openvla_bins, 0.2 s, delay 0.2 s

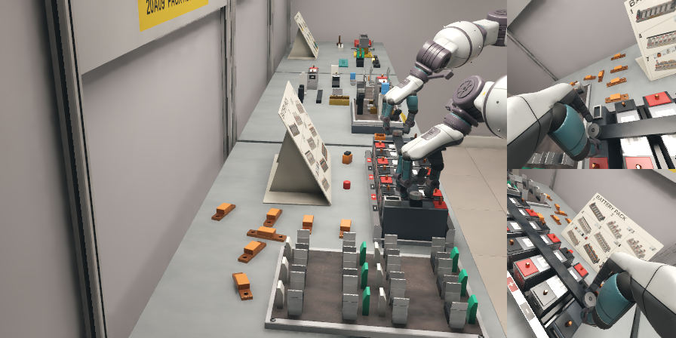R 462 -129 1880, 1 94 35, -97 9 -22, 24, tips 22 27 153, 22 88 155, 9 55 93. L 389 52 1396, 0 93 36, 97 -8 22, 24, tips 21 -27 153, 22 -89 154, 8 -54 93. Base. Camera 660, 0 -94 -35

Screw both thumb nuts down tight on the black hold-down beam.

128 129 128 128 127 128 47 127 123 129 127 133 129 128 128 130 128 128 128 128 128 128 33 129 121 127 129 136 127 128 128 127 128 128 128
